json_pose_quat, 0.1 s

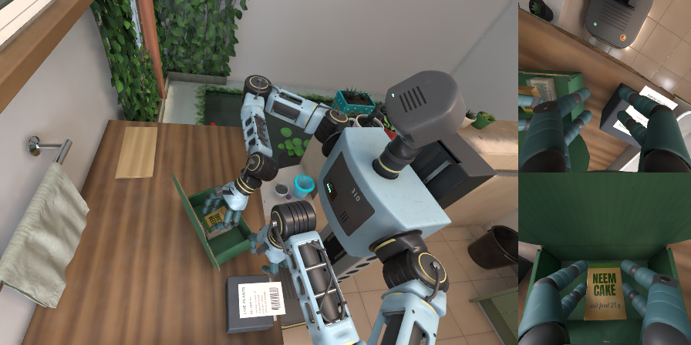R 465 -44 79, 57 21 -80, 35 -94 0, 43, tips 18 -30 131, 19 30 131, -19 32 131, -19 -32 131. L 349 103 126, 3 -6 -100, -39 92 -7, 37, tips 19 27 131, 19 -27 131, -19 -27 131, -19 26 131. Base. Camera 523 307 743, -27 -59 -76, -96 20 18
{"right": {"position": [0.465, -0.044, 0.079], "rotation": [0.054, -0.933, -0.169, -0.313], "gripper": 0.043, "thumb": [0.018, -0.030, 0.131], "index": [0.019, 0.030, 0.131], "middle": [-0.019, 0.032, 0.131], "ring": [-0.019, -0.032, 0.131]}, "left": {"position": [0.349, 0.103, 0.126], "rotation": [0.008, -0.197, 0.980, -0.033], "gripper": 0.037, "thumb": [0.019, 0.027, 0.131], "index": [0.019, -0.027, 0.131], "middle": [-0.019, -0.027, 0.131], "ring": [-0.019, 0.026, 0.131]}, "base": [0.000, 0.000, 0.000]}

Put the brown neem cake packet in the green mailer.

{"right": {"position": [0.465, -0.045, 0.059], "gripper": 0.044, "middle": [-0.019, 0.004, 0.123], "ring": [-0.019, -0.004, 0.123]}, "left": {"index": [0.019, -0.026, 0.131], "middle": [-0.019, -0.026, 0.130]}}
